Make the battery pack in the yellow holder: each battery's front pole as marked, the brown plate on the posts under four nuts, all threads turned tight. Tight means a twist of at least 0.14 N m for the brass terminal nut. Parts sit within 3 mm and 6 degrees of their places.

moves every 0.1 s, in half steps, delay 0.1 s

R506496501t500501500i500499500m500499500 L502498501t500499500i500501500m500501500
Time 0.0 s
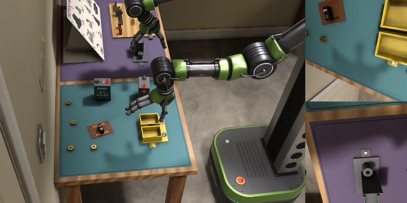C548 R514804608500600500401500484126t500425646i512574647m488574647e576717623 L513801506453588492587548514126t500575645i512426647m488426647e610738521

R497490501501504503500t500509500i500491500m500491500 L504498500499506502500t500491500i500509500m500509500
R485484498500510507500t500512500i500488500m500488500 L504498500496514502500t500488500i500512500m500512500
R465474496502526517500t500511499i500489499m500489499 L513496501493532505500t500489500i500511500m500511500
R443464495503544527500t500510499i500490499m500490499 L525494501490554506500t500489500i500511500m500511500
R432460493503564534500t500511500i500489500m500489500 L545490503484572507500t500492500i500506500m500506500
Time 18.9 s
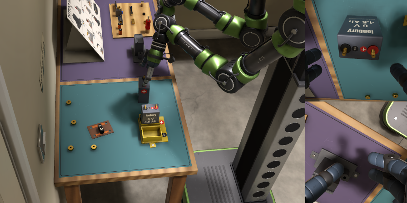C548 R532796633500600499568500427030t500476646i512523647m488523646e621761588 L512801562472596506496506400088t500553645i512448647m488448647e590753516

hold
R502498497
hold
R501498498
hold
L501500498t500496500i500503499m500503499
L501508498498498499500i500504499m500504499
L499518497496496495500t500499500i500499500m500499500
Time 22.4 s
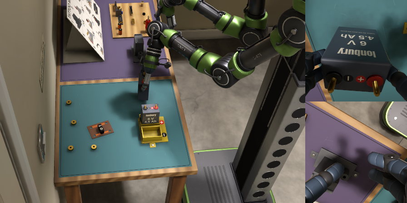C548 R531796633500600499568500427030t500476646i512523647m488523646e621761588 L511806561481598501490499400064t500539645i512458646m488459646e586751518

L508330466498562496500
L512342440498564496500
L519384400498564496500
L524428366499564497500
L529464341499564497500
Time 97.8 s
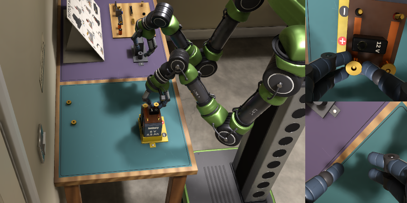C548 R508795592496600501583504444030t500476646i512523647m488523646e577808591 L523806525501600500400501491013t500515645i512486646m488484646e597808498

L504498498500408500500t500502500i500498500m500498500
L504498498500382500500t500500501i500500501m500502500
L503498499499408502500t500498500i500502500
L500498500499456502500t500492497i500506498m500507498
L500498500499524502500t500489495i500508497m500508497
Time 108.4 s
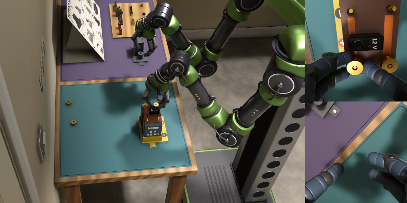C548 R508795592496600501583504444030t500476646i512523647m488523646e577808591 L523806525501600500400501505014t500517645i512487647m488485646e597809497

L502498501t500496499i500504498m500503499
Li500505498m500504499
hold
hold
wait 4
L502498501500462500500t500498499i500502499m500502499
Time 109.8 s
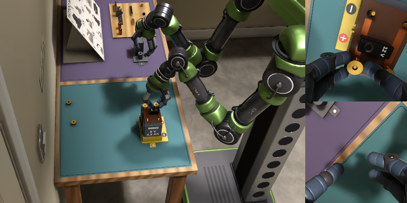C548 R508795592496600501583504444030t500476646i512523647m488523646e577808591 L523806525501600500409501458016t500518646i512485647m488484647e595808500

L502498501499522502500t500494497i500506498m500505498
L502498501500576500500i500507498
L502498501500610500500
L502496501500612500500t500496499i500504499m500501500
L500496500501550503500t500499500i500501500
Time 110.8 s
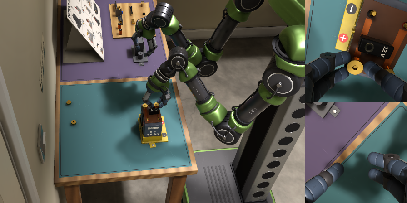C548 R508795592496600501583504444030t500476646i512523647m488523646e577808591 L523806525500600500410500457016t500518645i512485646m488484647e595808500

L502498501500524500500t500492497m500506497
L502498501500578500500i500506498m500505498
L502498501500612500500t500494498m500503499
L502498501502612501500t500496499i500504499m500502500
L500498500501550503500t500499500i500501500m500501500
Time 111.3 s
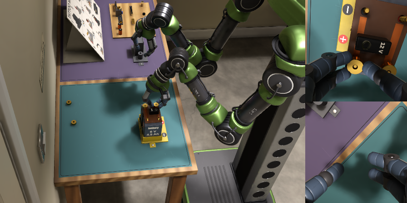C548 R508795592496600501583504444030t500476646i512523647m488523646e577808591 L523806525501600500400501491013t500517645i512486646m488487646e597808498

L501498498501474503500t500501500i500499500m500499500
L501498498499408502500t500502500i500498500m500498500
L503498499500380500500t500499500i500499500m500499500
L503498499499406502500i500503499m500502499
L503498499499456502500t500493498i500506498m500506498
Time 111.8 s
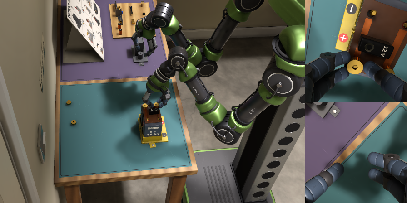C548 R508795592496600501583504444030t500476646i512523647m488523646e577808591 L523806525501600500410501457016t500518645i512484647m488484646e595808500

L503498499499524502500t500489496i500510497m500509497
L503498499500578500500t500491496i500508497m500507498
L502498501500612500500t500492497m500505499
L500498500502612501500t500495498i500505498m500503499
L500498500501550503500t500498500i500502500m500501500
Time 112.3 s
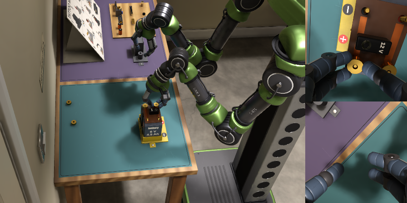C548 R508795592496600501583504444030t500476646i512523647m488523646e577808591 L523806525501600499401501483012t500516645i512486646m488487646e596808499

L501498498501474503500t500501500i500499500m500499500
L502498497502410501500t500502500i500498500m500498500
L502498497500382500500t500499501i500500499m500499501
L503498499499408502500t500499500i500501500
L502498501499456502500t500495499i500505499m500505499
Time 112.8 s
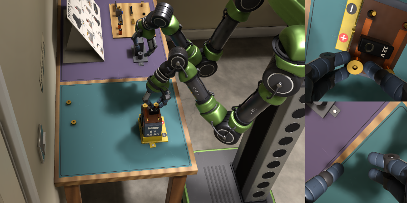C548 R508795592496600501583504444030t500476646i512523647m488523646e577808591 L523806525501600500410501457016t500518646i512485646m488484647e595808500

L502498501499524502500t500491496i500508498m500509497
L502498501500578500500t500492497m500506498
L502498501500612500500t500494498i500506498
L502498501500618500500t500495498m500503499
L500498500501590503500t500496499i500505499m500502500
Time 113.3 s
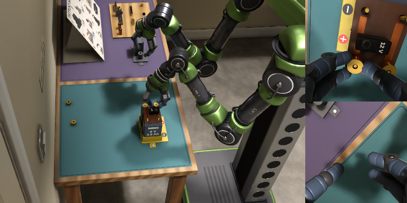C548 R508795592496600501583504444030t500476646i512523647m488523646e577808591 L523806525501600500401501484013t500516645i512486646m488487646e596808499

Li500504499
Lt500497499m500501499
Lt500498500i500504499
Lt500499500m500501499
Li500503499
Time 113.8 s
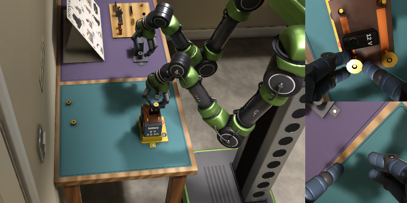C548 R508795592496600501583504444030t500476646i512523647m488523646e577808591 L523806525500600500401500515014t500516645i512485647m488486647e598809496

L503498499500494500500t500499500i500502499m500501500
L503498499500460500500t500499500i500501500
L501500498500422500500t500501500i500499500m500499500
L503500499500386500500t500502500i500498500m500498500
L504498498500372500500t500499500i500501500m500501500
L503498499499404502500i500501500
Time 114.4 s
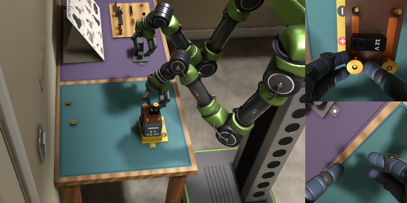C548 R508795592496600501583504444030t500476646i512523647m488523646e577808591 L523806525501600500402501482017t500518646i512484647m488484647e596808498

L502498501499456502500
L502498501499524502500t500498499
L502498501500578500500
L503498499500612500500i500501500
L500498500500612500500t500502499i500497499m500496499
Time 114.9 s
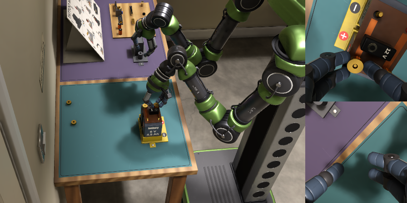C548 R508795592496600501583504444030t500476646i512523647m488523646e577808591 L523806525500600500408500460015t500517646i512484647m488486647e595808500

L500498500501550503500t500504499i500496499m500494499
L500498500501474503500i500496500
L503498499501408503500t500502500m500497500
L503498499500380500500t500497501i500504500m500503501
L503498499499406502500t500497501
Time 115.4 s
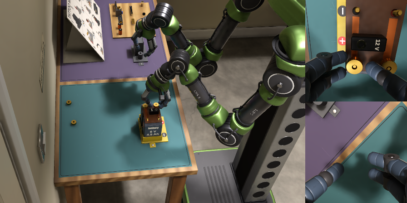C548 R508795592496600501583504444030t500476646i512523647m488523646e577808591 L523806525501600500402501481023t500521645i512480647m488480646e596808499

L503498499499456502500t500496500m500504500
L503498499499524502500t500497499i500503499m500503499
L503500499500578500500t500492497i500507498m500506498
L502500501500612500500t500493497m500505498
L500498500502612501500t500497499i500503499m500502499
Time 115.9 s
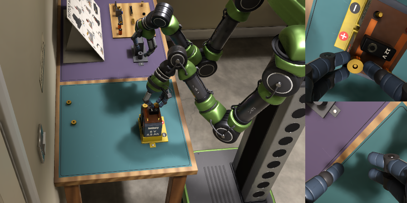C548 R508795592496600501583504444030t500476646i512523647m488523646e577808591 L523806525500600500408500461015t500517645i512485646m488485646e595808500

L500498500501550503500t500499500i500499500m500499500
L501498498501472503500t500502500i500498500m500498500
L503498499500408500500t500503500i500497500m500497500
L503498499500380500500t500500501i500501500m500500501
L502498501499408502500t500495499i500504499m500503500
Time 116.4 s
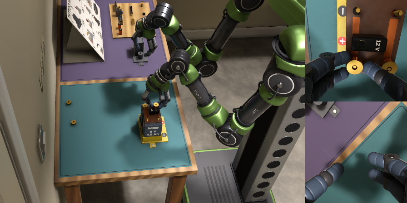C548 R508795592496600501583504444030t500476646i512523647m488523646e577808591 L523806525501600500404501473018t500519645i512483646m488483646e595808500

L502498501499456502500t500490497i500508498m500507498
L503498499499524502500t500488495i500509497m500509497
L503498499500578500500t500493497i500506498m500504498
L503498499500610500500t500493498i500507498m500503499
L502496501502612501500t500495498i500506498
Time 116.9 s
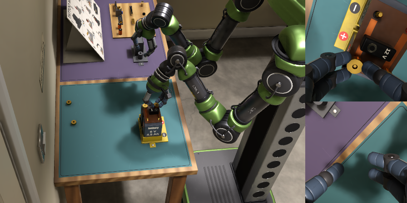C548 R508795592496600501583504444030t500476646i512523647m488523646e577808591 L523806525501600500408500460012t500516644i512486646m488487645e595808500

L500498500501550503500t500498500i500502500m500501500
L501498498501476503500t500501500i500499500m500499500
L502498497501410503500t500502500i500498500m500498500
L504498498500382500500t500499500i500501499m500499500
L503498499499408502500t500495499i500504499m500503500
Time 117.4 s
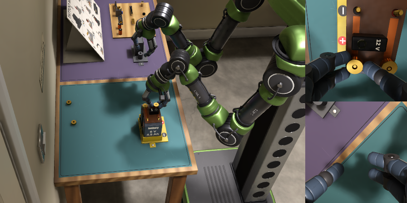C548 R508795592496600501583504444030t500476646i512523647m488523646e577808591 L523806525500600500402500481016t500518645i512484646m488485646e596808499

L502498501499456502500t500491497i500508498m500507498
L502498501499524502500t500489496i500509497m500509497
L502498501500578500500t500491497i500508498m500507498
L502498501500612500500t500493498i500507498m500504499
L500498500500618500500i500506498
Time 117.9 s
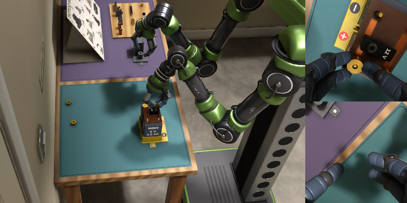C548 R508795592496600501583504444030t500476646i512523647m488523646e577808591 L523806525501600500405501468012t500516645i512486646m488487646e596808499

L500498500501590503500
Lt500496498i500504498m500502499
Lt500497499i500503499m500501499
Lt500498499
hold
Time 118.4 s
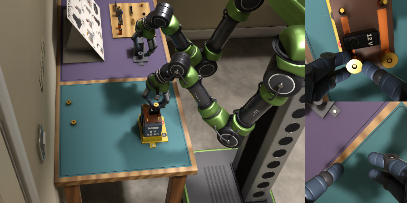C548 R508795592496600501583504444030t500476646i512523647m488523646e577808591 L523806525500600500401500514013t500516645i512485647m488486646e598809496

Lt500497499i500506498m500504499
L503498499500494500500i500505498m500503499
L503498499500460500500t500499500i500502500m500501500
L503498499500422500500t500501500i500499500m500499500
L503498499500386500500t500502500i500497500m500497500
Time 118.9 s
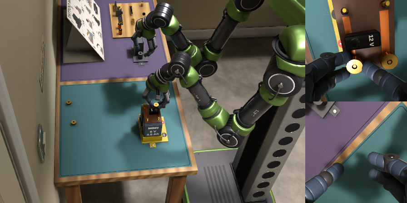C548 R508795592496600501583504444030t500476646i512523647m488523646e577808591 L523806525500600500400500504014t500516645i512485647m488485646e598809497

L504498498500374500500t500499500i500501500m500500501
L503498499499404502500t500497499i500503499m500502500
L503498499499456502500t500492497i500508498m500506498
L502498501499524502500t500487495i500511496m500510496
L502498501500578500500
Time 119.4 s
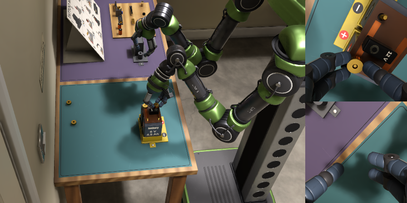C548 R508795592496600501583504444030t500476646i512523647m488523646e577808591 L523806525500600500415500447013t500516645i512486646m488487646e594807501

L502498501500610500500t500489496i500509497m500506498
L502498501500612500500t500493497i500507498m500503499
L501498498501550503500t500498499i500502499m500501499
L501498498501474503500t500501500i500499500m500499500
L502498497502410501500t500502500i500498500m500498500
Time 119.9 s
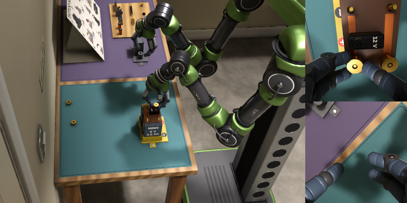C548 R508795592496600501583504444030t500476646i512523647m488523646e577808591 L523806525500600500400500498013t500516645i512485646m488487645e597809497

L502498497500382500500t500500501i500501500m500499501
L503498499499408502500t500495499i500504499m500503500
L502498501499456502500t500490497i500508497m500507498
L502498501499524502500t500489496i500509497m500509497
L502498501500578500500t500492497i500507498m500506498
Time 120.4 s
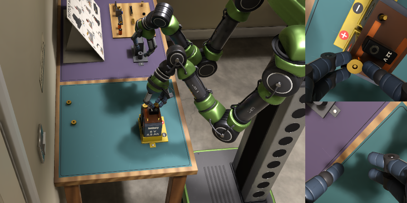C548 R508795592496600501583504444030t500476646i512523647m488523646e577808591 L523806525500600500415500447013t500516645i512486646m488487646e594807501

L502498501500612500500t500493497
L502498501500612500500t500495498i500505498m500503499
L502498501501550503500t500498500i500502500m500501500
L501498498501474503500t500501500i500499500m500499500
L502498497501408503500t500502500i500498500m500498500
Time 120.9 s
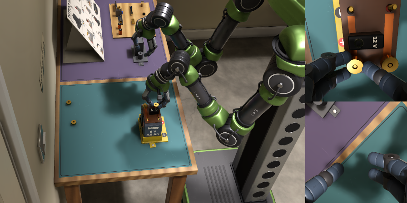C548 R508795592496600501583504444030t500476646i512523647m488523646e577808591 L523806525501600500400501499014t500517645i512485647m488487646e597809497

L502498497500380500500t500499500i500499500m500499500
L503498499499408502500t500499500i500501500
L502498501499456502500t500495499i500505499m500504499
L502498501499524502500t500491496i500508497m500508497
L502498501500578500500t500490496i500508497m500508497
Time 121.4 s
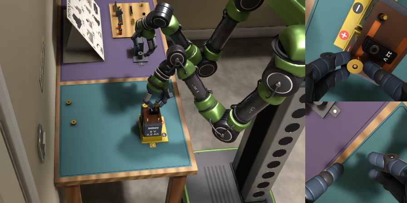C548 R508795592496600501583504444030t500476646i512523647m488523646e577808591 L523806525500600500415500447014t500517645i512485647m488486646e594807501

L502498501500612500500t500492497m500506498
L502498501502612501500t500494498i500505498m500503499
L501498498501550503500t500498500i500502500m500501500
L501498498501474503500t500501500i500499500m500499500
L502498497500408500500t500502500i500498500m500498500
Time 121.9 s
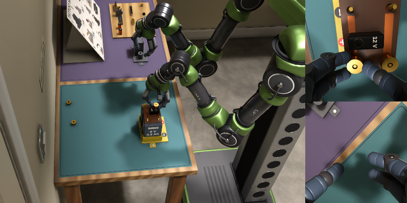C548 R508795592496600501583504444030t500476646i512523647m488523646e577808591 L523806525500600500400500499014t500516645i512485647m488486646e597809497

L501498498500380500500t500499501i500501500m500499501
L503498499499408502500t500497500i500503500m500502500
L502498501499456502500t500492497i500507498m500506498
L503498499499524502500t500489496i500509497m500509497
L502498501500578500500t500494498i500505498m500504499
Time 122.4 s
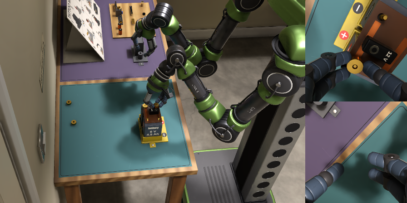C548 R508795592496600501583504444030t500476646i512523647m488523646e577808591 L523806525500600500415500447013t500516645i512486647m488486646e594807501

L502498501500612500500t500497499i500504499m500502500
L502496501502618501500i500503499m500501500
L500498500501590503500t500497499
Lt500498499i500502499m500500499
hold
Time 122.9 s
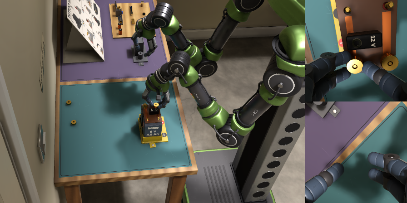C548 R508795592496600501583504444030t500476646i512523647m488523646e577808591 L523806525500600500401500511014t500516645i512485647m488486646e597809497

L502498501502508501500i500503499
Lt500497499i500505498m500503499
L503498499i500506498
Lt500496499m500504499
L501498498500494500500t500497499i500505498m500502499
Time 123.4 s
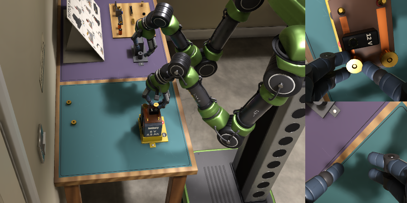C548 R508795592496600501583504444030t500476646i512523647m488523646e577808591 L523806525500600500401500515014t500516645i512485647m488486646e598809496

L501498498500460500500t500499500i500501500m500501500
L501498498500422500500t500501500i500499500m500499500
L504498498500386500500t500502500i500497500m500498500
L504498498499372502500t500499501i500501500m500500501
L503498499499404502500t500497499i500503499m500502500
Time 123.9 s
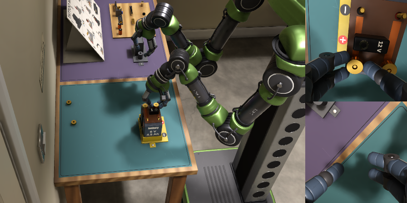C548 R508795592496600501583504444030t500476646i512523647m488523646e577808591 L523806525501600501404501473017t500518645i512483647m488484646e596808498

L502498501499456502500t500492497i500507498m500506498
L502498501499524502500t500489496i500509497m500508497
L502498501500578500500t500492497i500507498m500505498
L502498501500610500500
L502498501500612500500t500495498i500505498m500502499
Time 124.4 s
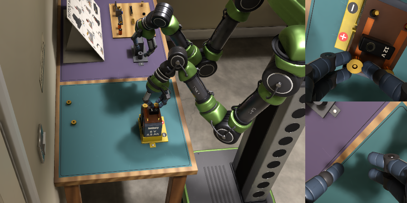C548 R508795592496600501583504444030t500476646i512523647m488523646e577808591 L523806525501600500403501475012t500516645i512485646m488487646e596808499

L503498499499552502500t500498500i500502500m500501500
L503498499501476503500t500501500i500499500m500499500
L502498497501410503500t500502500i500498500m500498500
L502498497500380500500t500499500i500501500m500499501
L501498498499406502500t500499500i500501500
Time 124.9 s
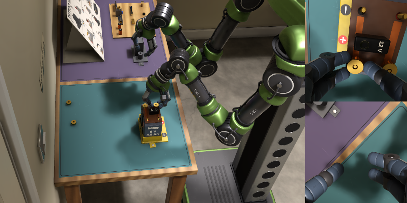C548 R508795592496600501583504444030t500476646i512523647m488523646e577808591 L523806525501600500404501473016t500518645i512484647m488485646e596808499

L502498501499456502500t500495498i500505499m500504499
L502498501499524502500t500491496i500507497m500507497
L502498501500578500500t500494498i500505498m500505498
L502498501500612500500i500505498m500503499
L502496501502612501500t500496499i500504499m500501500
